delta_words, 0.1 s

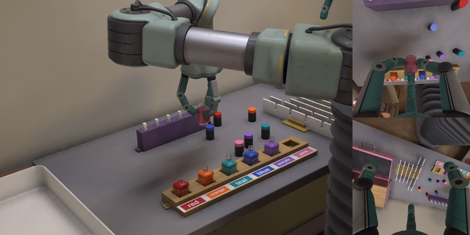R 414 317 1237, 0 100 0, -92 0 -40, 142, tips 0 -82 147, 71 41 147, -71 41 147. L 33 486 1127, -1 100 0, 48 0 88, 27, tips 0 21 145, 20 -11 146, -17 -10 145. Base. Camera 616, -3 41 91, 100 6 0

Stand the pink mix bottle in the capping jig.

R right 0 tipaway 0 L right 65 up 1 away 2 ccw 1 tipright 1 close 15t500486494i483511491m516509492
